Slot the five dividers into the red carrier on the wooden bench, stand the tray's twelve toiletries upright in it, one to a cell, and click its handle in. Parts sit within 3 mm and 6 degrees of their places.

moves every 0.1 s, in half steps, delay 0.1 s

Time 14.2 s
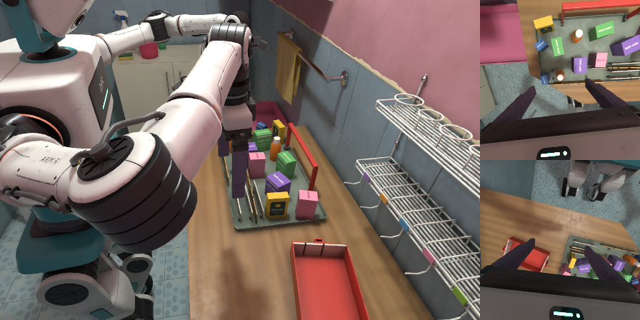C538 R499602369500600500474500597128e481545297 L500619487500600500526500403128e432563516

hold
R502502499500502500500
R505506497500506500500
R511512492500512500500
R517520489500520500460
R523528483500528500460
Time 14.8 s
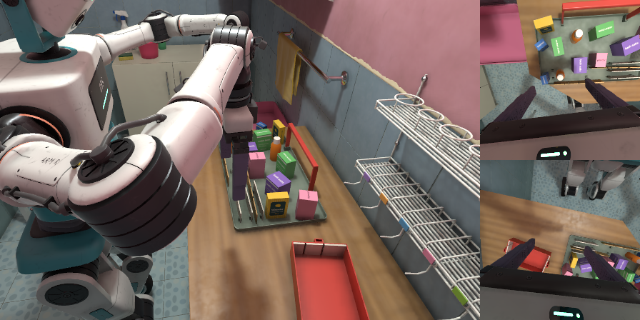C538 R501603368500600500481500598128e481547296 L500619487500600500526500403128e432563516

R528534481500532500460
R532538479500536500500
R533538478500538500460
R533538480500538500460
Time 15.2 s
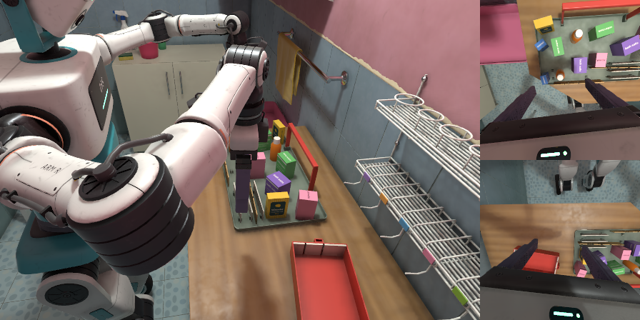C538 R507611363499600500506500600092e480551293 L500619487500600500526500403128e432563516

R533538480499538498460
R532540479499536498460
R532538479502536499460e496508493
R532538479500538500460
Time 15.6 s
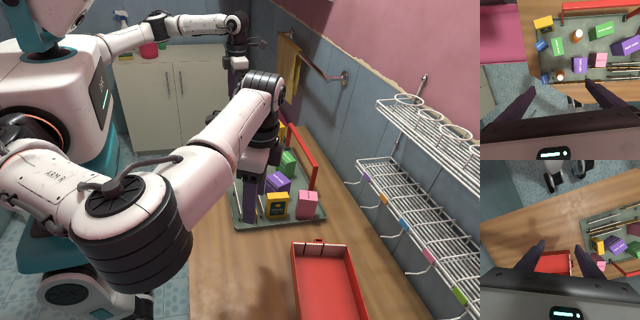C538 R514620359500600500534500594056e480554291 L500619487500600500526500403128e432563516

R533536478500538500460
R532538479499538498460
R533538478499538498460
R532538479500536500464
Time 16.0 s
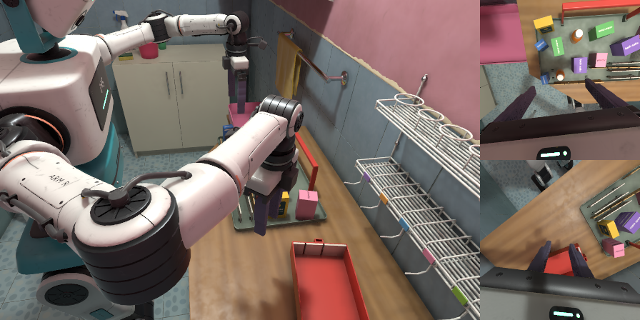C538 R521628354500600500560500580025e481557291 L500619487500600500526500403128e432563516

R532540479500536500500
R532540479501538497500
R532538479501538497500
R533538478500538500500
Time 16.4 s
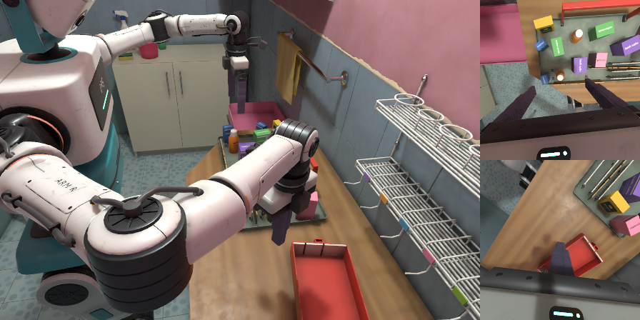C538 R528637349500600500580500560000e481560291 L500619487500600500526500403128e432563516

R534538479500536500500
R533538480499536498500
R532538479499538498500
R532538479500538500500
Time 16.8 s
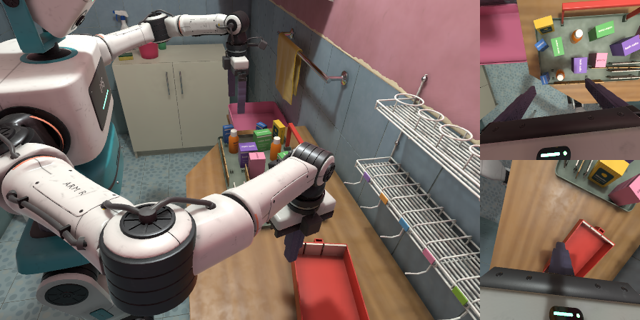C538 R535645345500600500594500535000e483564293 L500619487500600500526500403128e432563516

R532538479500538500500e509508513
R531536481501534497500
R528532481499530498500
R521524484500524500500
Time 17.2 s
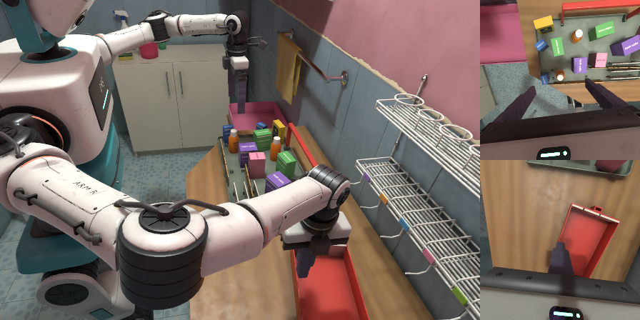C538 R542653340500600500600500509000e485567296 L500619487500600500526500403128e432563516

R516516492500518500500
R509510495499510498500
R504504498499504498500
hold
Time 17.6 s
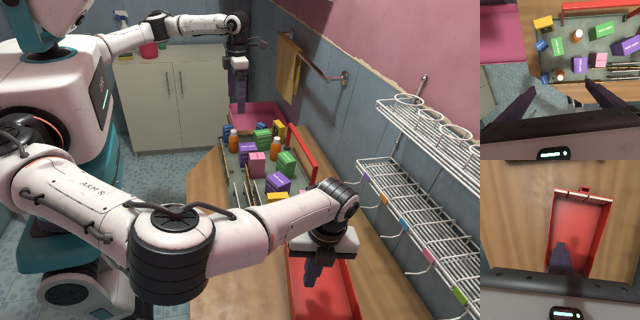C538 R545656338500600500600500497000e486568297 L500619487500600500526500403128e432563516

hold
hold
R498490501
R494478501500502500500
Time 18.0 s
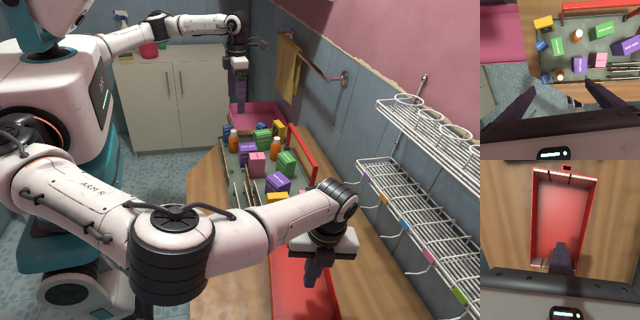C538 R545656338500600500600500497000e486568297 L500619487500600500526500403128e432563516

R475464504500506500500
R453456509500510500521
R429454515500516500500
R411456520500520500500
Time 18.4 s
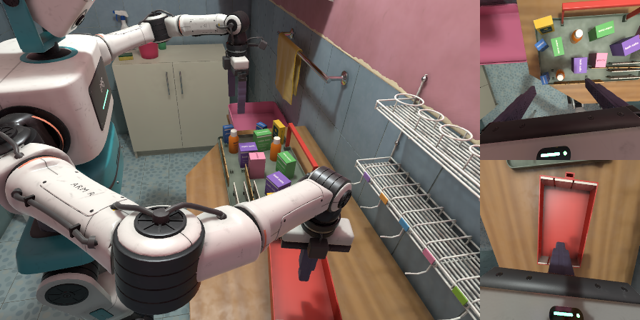C538 R537648340500600500600500491000e481563290 L500619487500600500526500403128e432563516

R400460521501520502500
R397466523501522502500
R396468521501522502500
R397468523501522502500e473486476
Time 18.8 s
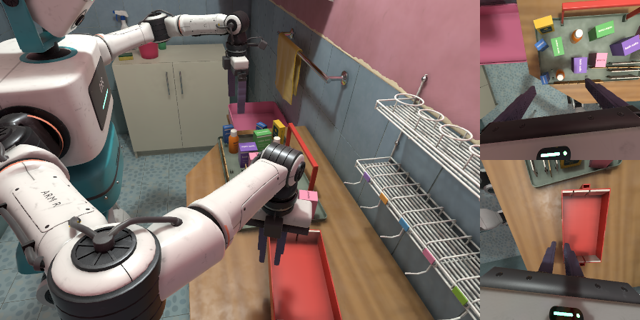C538 R516640344501600500597499476021e473561281 L500619487500600500526500403128e432563516

R405472521499522503500
R416476517500518504500
R437482513500512504500
R457488509501508502500
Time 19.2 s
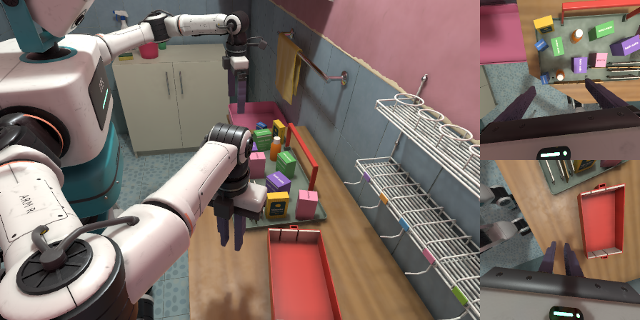C538 R497634349501600500593499462021e470559278 L500619487500600500526500403128e432563516

R478494505501506502500
R492498502
hold
hold
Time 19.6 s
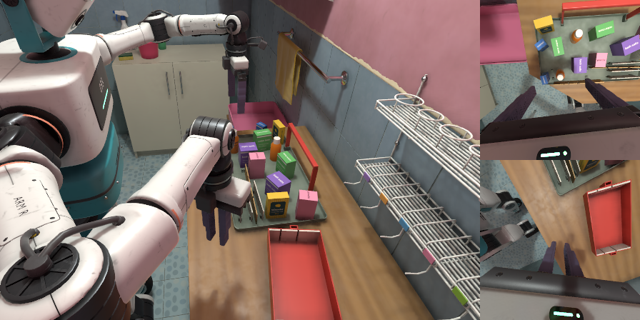C538 R492633350500600500591500459021e469559278 L500619487500600500526500403128e432563516

hold
hold
B500500504
B500500511
B500500519
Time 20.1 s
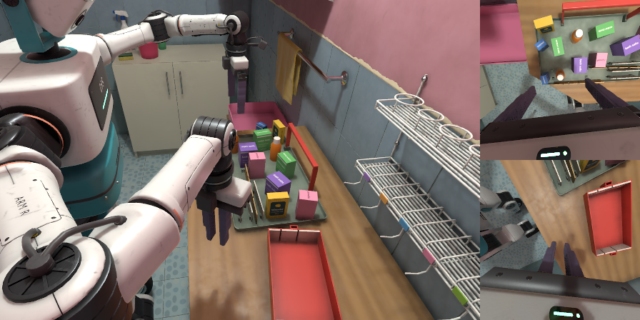C538 R493633350500600501592500460021e471559279 L499619488500600500527500404128e430563516

B500500526
R501500502 L498500501 B500500533
B500500541
B500500548
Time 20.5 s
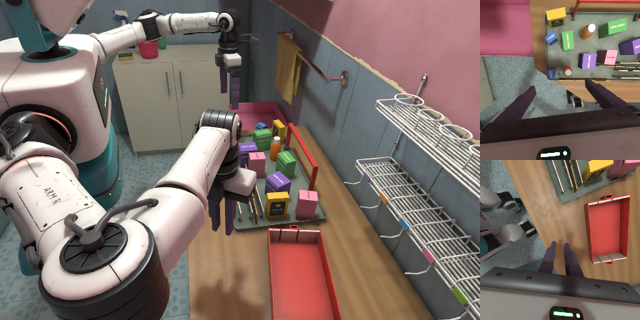C538 R496633359500600500595500468021e482559288 L490619497500600500535500406128e417563520

L499500503 B500500553
B500500559
B500500564
B500500569
